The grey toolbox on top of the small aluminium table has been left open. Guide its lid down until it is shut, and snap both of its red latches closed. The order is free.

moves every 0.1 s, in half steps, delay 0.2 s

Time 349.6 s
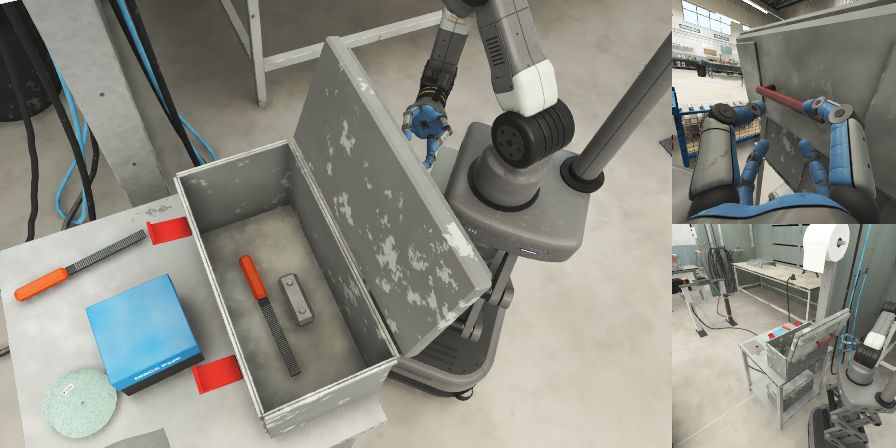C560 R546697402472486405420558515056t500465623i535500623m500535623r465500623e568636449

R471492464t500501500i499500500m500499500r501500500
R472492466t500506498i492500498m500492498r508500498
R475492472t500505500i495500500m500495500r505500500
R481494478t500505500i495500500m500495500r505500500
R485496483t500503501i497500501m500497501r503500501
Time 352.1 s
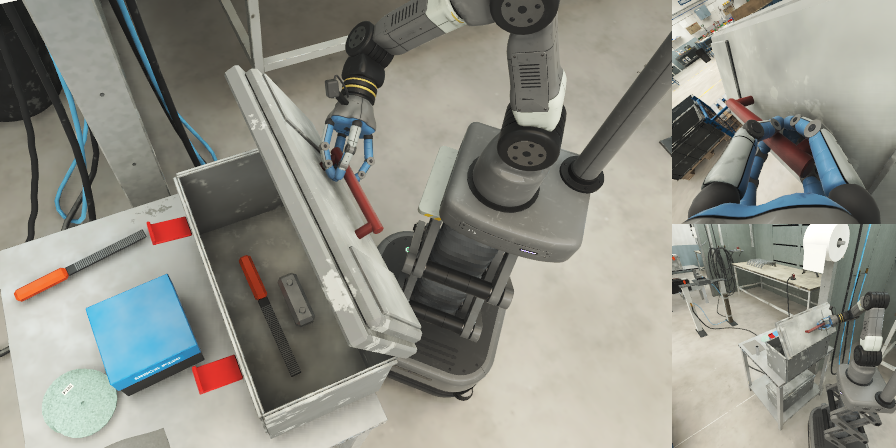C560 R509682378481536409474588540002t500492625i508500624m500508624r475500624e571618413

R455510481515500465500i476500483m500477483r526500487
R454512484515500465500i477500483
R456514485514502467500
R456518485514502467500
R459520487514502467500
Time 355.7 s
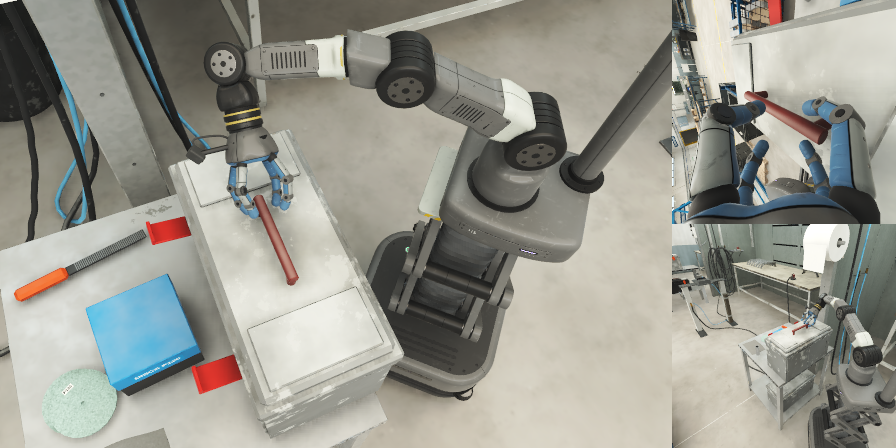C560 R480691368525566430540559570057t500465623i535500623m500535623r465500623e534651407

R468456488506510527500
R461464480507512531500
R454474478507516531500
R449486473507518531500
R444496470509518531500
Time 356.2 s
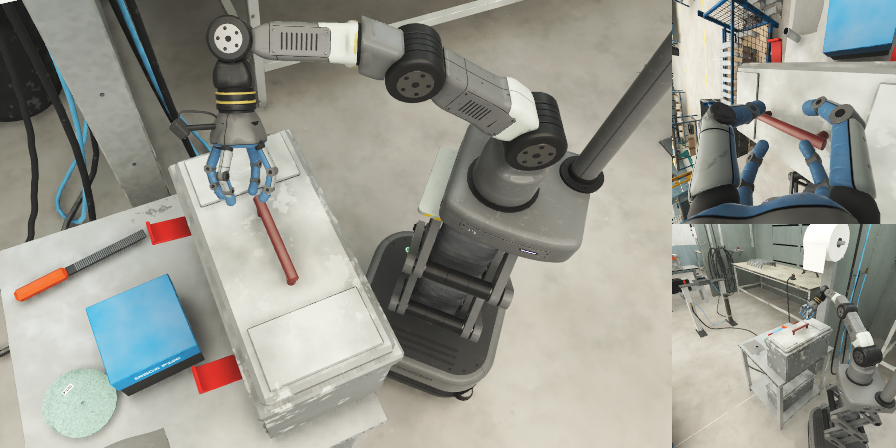C560 R471681365503573432533564570057t500465623i535500623m500535623r465500623e537646406

R437506468510520528500
R434514466508522529500
R432526465508522529500
R430534464510522528500
R430544464510522528500
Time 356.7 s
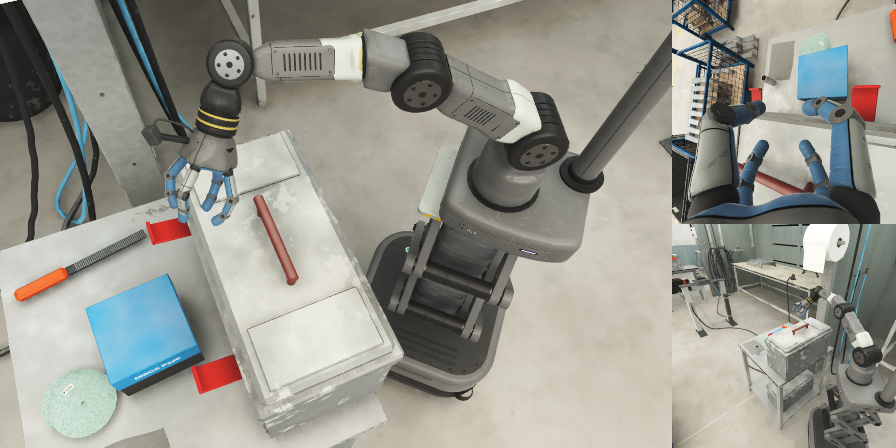C560 R453682356471575440527567569057t500465623i535500623m500535623r465500623e538645400

R431554463510524528500
R436562464508524529500
R441568467508522529500
R448570471508518527500
R458566476507516525500
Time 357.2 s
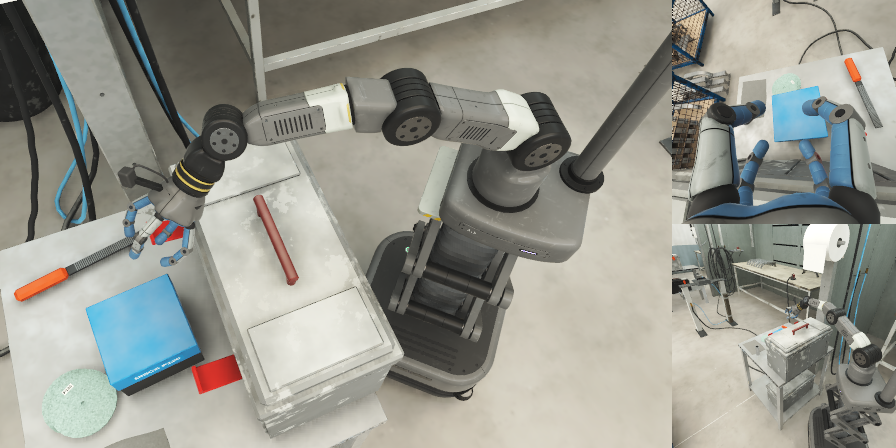C560 R434696347442568455524567570057t500465623i535500623m500535623r465500623e534654391

R470558481504512522500
R478548488503508518500
R486534494503506512500
R493520496502504508500
R498508499
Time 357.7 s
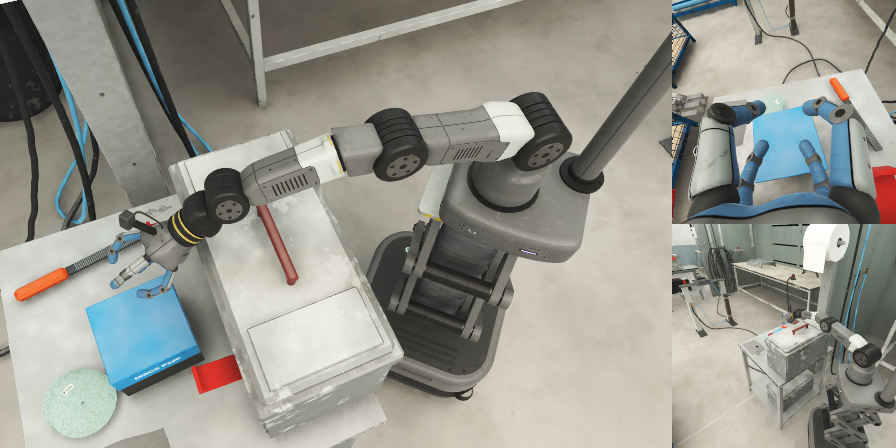C560 R425712342425557466519568571057t500465623i535500623m500535623r465500623e532668384

hold
hold
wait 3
R503496503
R504496505
hold
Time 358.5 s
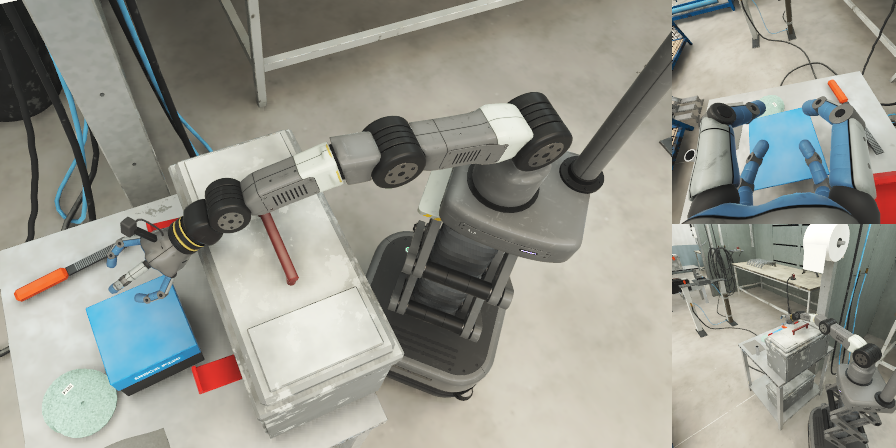C560 R424714341424555467518568571057t500465623i535500623m500535623r465500623e531672383

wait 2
Rt500496501i504500501m500504501r496500501
Rt500477502i523500502m500523502r478500502
Rt500451494i549500494m500549494r451500494
Rt500441481i561500479m500562479r439500479
Rt500453475i551500473m500551473r449500473
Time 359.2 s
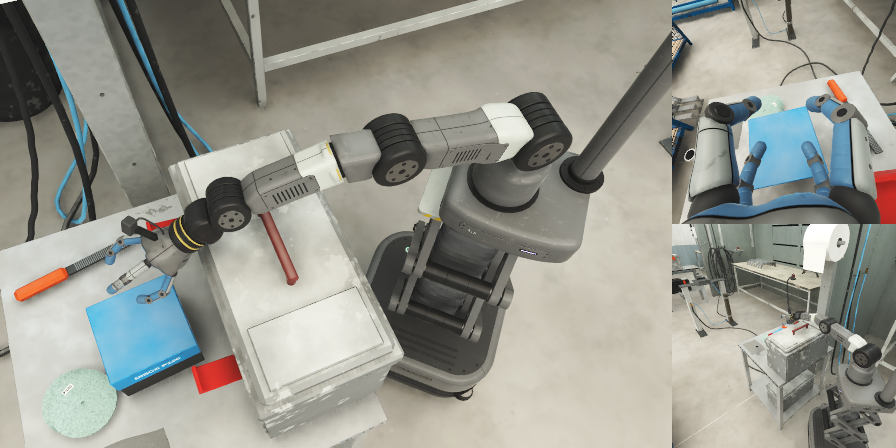C560 R424714341424555467518568571080t500453625i546500625m500546625r454500625e531671383

Rt500474479
hold
Rt500496495
hold
R501498504
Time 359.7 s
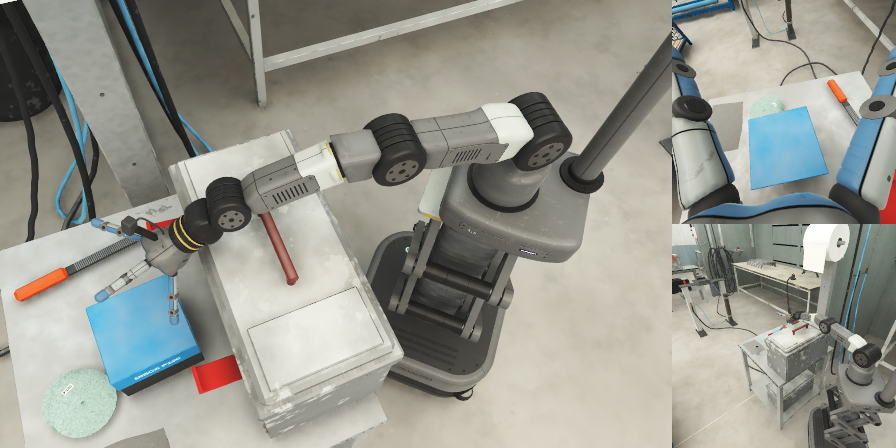C560 R424714341424555467518568571126t500397601i604500600m500603601r396500601e531671383

R500500508
R497500513
R495496518
R497490518
R500478515499500502500
R503468512
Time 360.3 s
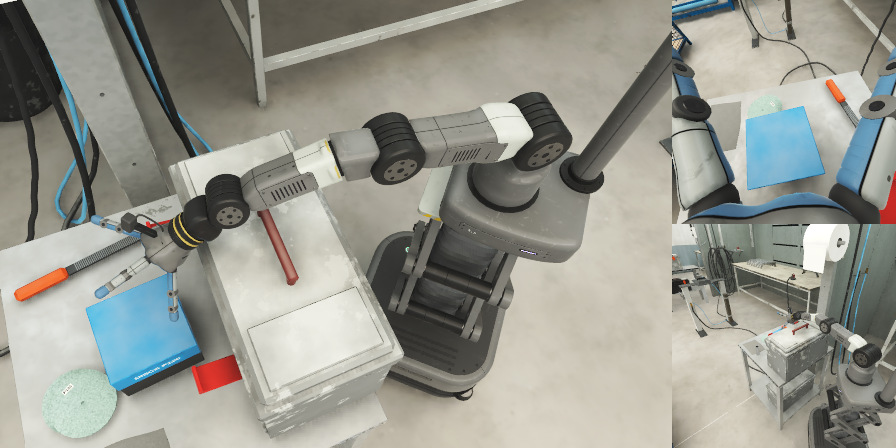C560 R423714344424556467518568571126t500397601i604500600m500604601r396500600e531671384

R507462510499498502500m500502497
R511460511497496503500
R516458512m500503496
R520462513499496502500m500504495
R523466514499496502500m500505494
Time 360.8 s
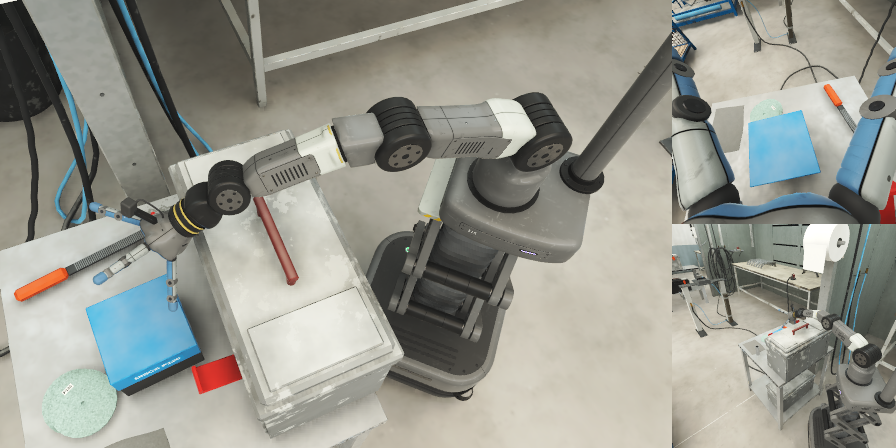C560 R424707346423553465517570569126t500397601i604500600m500603602r396500600e532662386

R520474513m500505493
R514482506501498502500m500505493
R501490498
R487498489500496500500m500504494
R476504490498496501500m500502497
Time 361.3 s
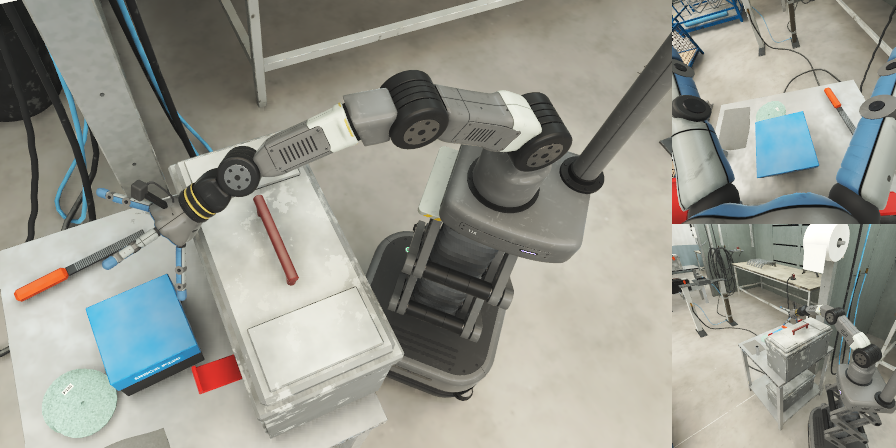C560 R429700348423551463515572568126t500397601i604500600m500604600r396500600e536652388

R471502500m500501499
R473500514
R479498529m500501499
R491494534499498502500
R503492532497498503500
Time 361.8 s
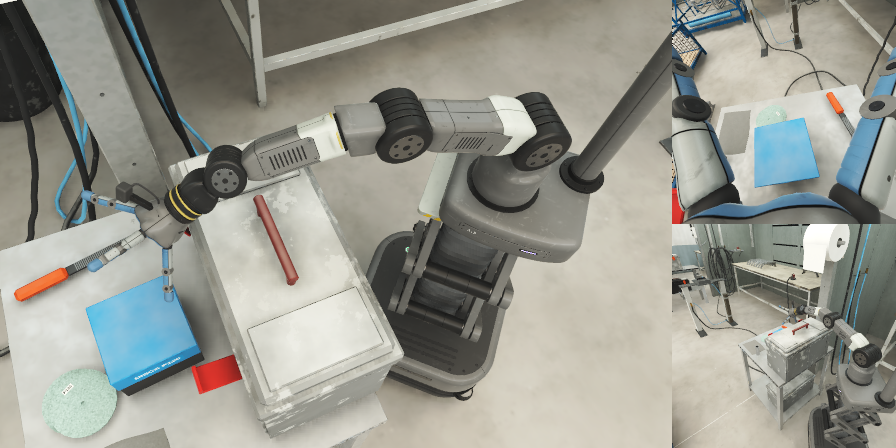C560 R423701347423551461513572568126t500397601i604500600m500604601r396500600e532662388

R515490525
R522486519496498501500
R527486513496498501500
R527488513497498503500
R524490512
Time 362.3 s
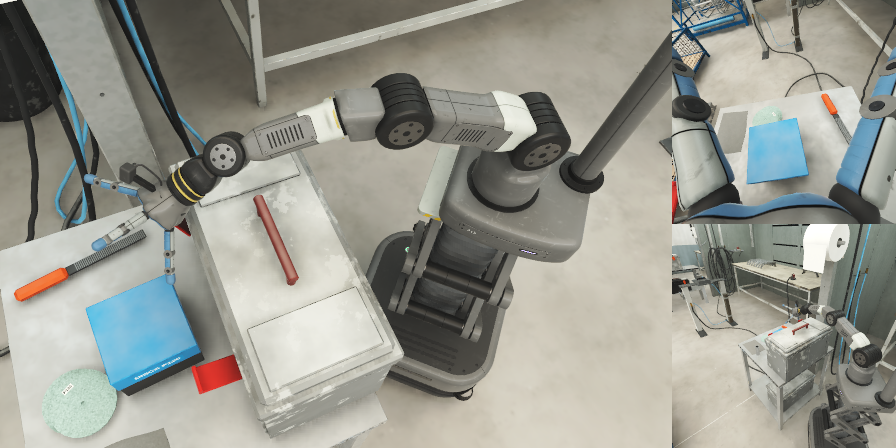C560 R424699354423549459511574566126t500397601i604500600m500604600r396500600e533656392

R522492511498498501500
R519494509498498501500m500502497
R519494509498498501500m500502498
R517496508
R512496507498500501500
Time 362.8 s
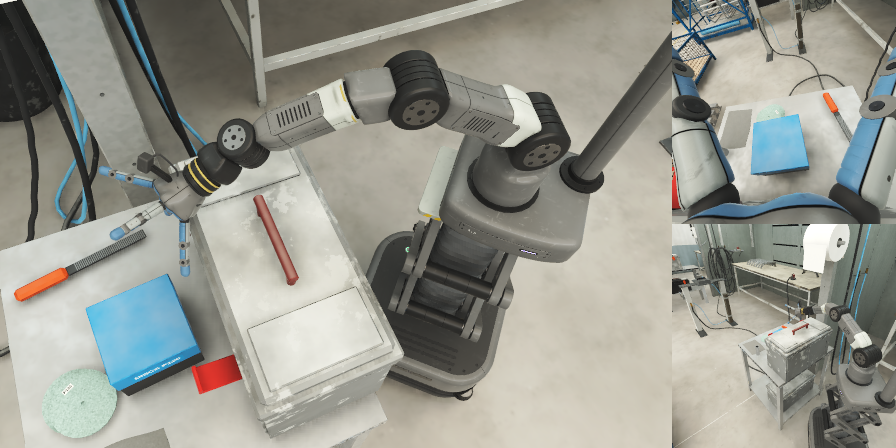C560 R429697357423547456509575565126t500397601i604500600m500604600r396500600e537648394

R510498506m500504495
Rm500506493
Rm500506492
Rm500507491
Rm500508490
R504498501m500508489
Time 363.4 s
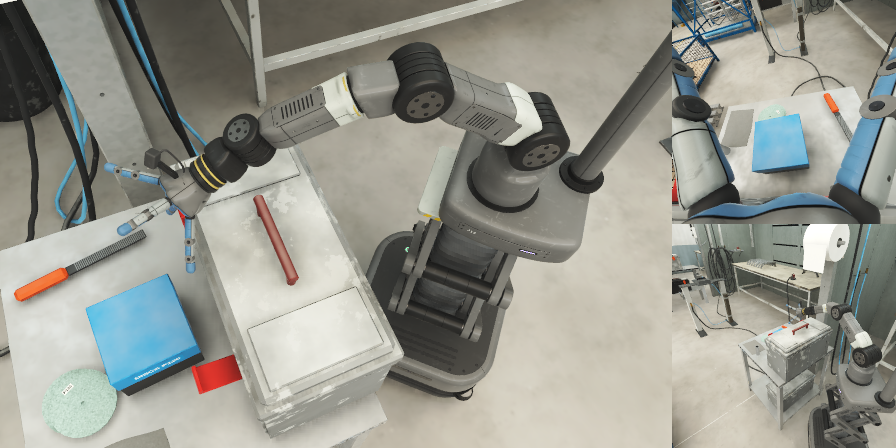C560 R431697357423546455508576564126t500397601i604500600m500601603r396500600e538645395

R498498499m500509488
R493500490502500501500m500509488
R489502476505496505500
R492504457510488507500m500503495
R498510440515482510500m500502497
R506514426518478514500m500501498
